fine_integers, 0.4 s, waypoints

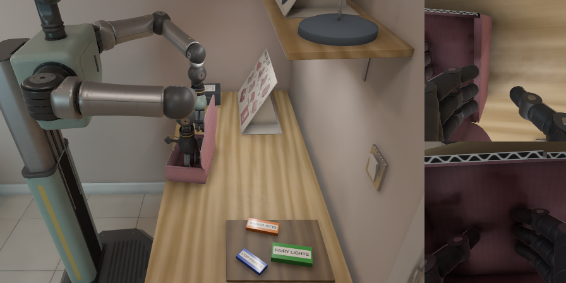R 430 19 19, 1 0 -100, 21 98 0, 37, tips 0 -26 143, 23 28 145, 0 28 145, -23 29 146. L 477 189 102, -3 -13 -99, 24 96 -14, 35, tips 0 26 144, 23 -27 147, 0 -27 147, -23 -27 147. Base. Camera 471 -1100 903, 4 82 -57, 100 -7 -4
42952,1893,1940,3377,31147,40,3694,0,-2638,14346,2303,2756,14531,0,2827,14543,-2303,2909,14564,47706,18933,10189,-3825,-30937,2134,3529,0,2590,14402,2303,-2701,14705,0,-2709,14705,-2303,-2716,14699,0,0,0

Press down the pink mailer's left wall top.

42876,1383,872,3434,31117,-140,4376,0,-3054,14467,2303,2967,14590,0,3033,14627,-2303,3010,14644,47722,18872,9722,-3811,-30912,2114,3573,0,2717,14506,2303,-2744,14694,0,-2752,14693,-2303,-2759,14687,-40,27,1
